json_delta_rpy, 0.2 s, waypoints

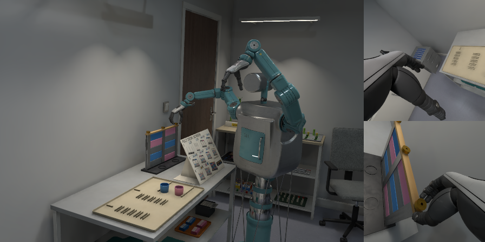R 253 -670 282, -1 1 -100, 95 -30 -1, 36, tips 15 21 124, 21 72 125, 4 72 125. L 478 184 624, 0 0 -100, -100 0 0, 96, tips 15 12 123, 21 -106 124, 4 -106 125. Base. Camera 1537 1370 750, -54 -82 -18, -84 54 4

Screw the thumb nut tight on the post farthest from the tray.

{"right": {"position": {"x": 0.0, "y": -0.2, "z": 0.0}, "rotation": {"roll": -0.5, "pitch": 0.0, "yaw": 20.0}, "thumb": {"thumb_x": 0.2, "thumb_y": 0.1, "thumb_z": 0.0}, "index": {"index_x": 0.0, "index_y": 0.1, "index_z": 0.0}, "middle": {"middle_x": 0.0, "middle_y": 0.1, "middle_z": 0.0}}, "left": {"position": {"x": 0.0, "y": -0.3, "z": 0.1}, "rotation": {"roll": 0.1, "pitch": 0.0, "yaw": 0.0}}}
